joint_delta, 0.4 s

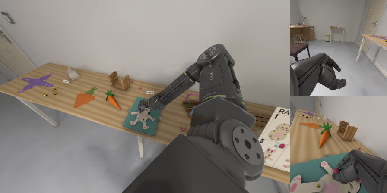R joints -67 117 19 121 -2 -34 144, 448 -287 45, 11 36 -93, 95 -31 0, 4, tips 13 28 104, 13 51 105, 5 37 54, -8 36 48, -19 35 44. L joints -45 42 21 115 20 -24 89, 380 427 19, 56 -43 -71, -61 -79 -1, 14, tips 12 -20 105, 13 -58 105, 6 -37 62, -8 -34 55, -18 -33 50. Torso joints 696. Base. Head -40 46. Camera 113 -52 607, 53 -45 -72, -64 -77 0

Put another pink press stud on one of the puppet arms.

R500497499499498503499496t501505499i501494498m500500502r500499501l501500501 L500500500500500500500499t500500500i500501500m500500499r500500500l500500500 B500500500 E500500
